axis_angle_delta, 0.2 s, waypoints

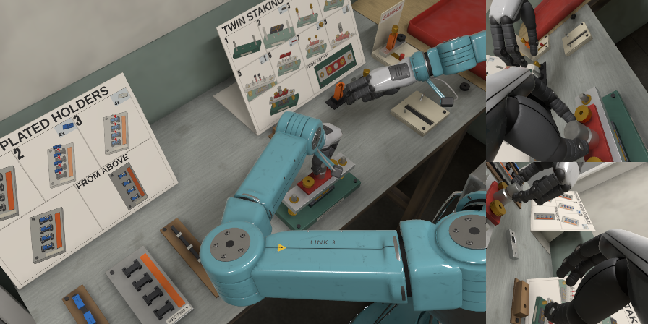R 477 -89 172, 51 18 -84, 32 87 38, 33, tips 15 23 124, 24 71 125, 6 71 125. L 413 89 141, 0 0 -100, -27 96 0, 15, tips 15 -24 125, 16 -64 126, 7 -45 69. Base. Camera 29 614 1006, 46 -37 -81, -64 -77 -2

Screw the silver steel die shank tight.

right position: 0.0 0.0 0.0; thumb: 0.0 0.0 0.0; index: 0.1 0.0 0.0; middle: -0.1 0.1 0.0
left position: 0.0 0.0 0.0; gripper: 0.0; thumb: 0.1 -1.4 -0.3; index: 0.1 1.3 -0.3; middle: 0.0 0.0 -0.1
base: 0.0 0.0 0.0
